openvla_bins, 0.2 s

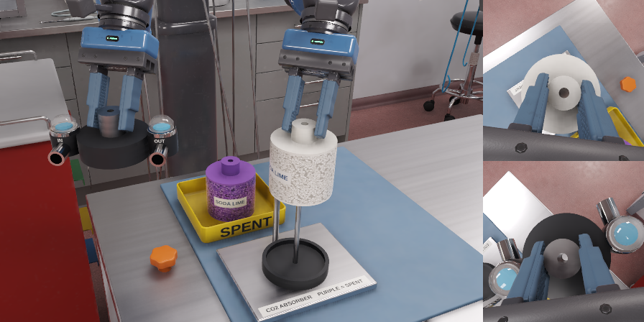R -179 -55 697, -12 99 -2, -97 -11 20, 35. L 85 -47 680, -20 98 -3, -93 -18 33, 34. Base. Camera 555, 0 -87 -49

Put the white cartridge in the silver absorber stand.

128 128 128 128 128 128 64 128 148 139 128 128 128 50 128 128 128
